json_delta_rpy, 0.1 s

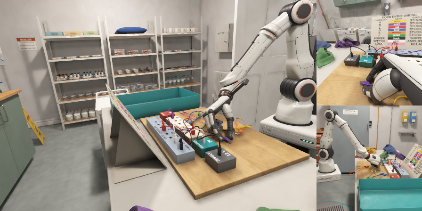R 543 -78 39, 24 57 -78, 94 -35 4, 6, tips 22 47 176, 22 86 178, 9 62 106, -14 57 94, -31 56 84. Base. Camera 1134 312 388, -53 -80 -29, -82 57 -6

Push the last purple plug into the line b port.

{"arm": {"grip": 0.00}}
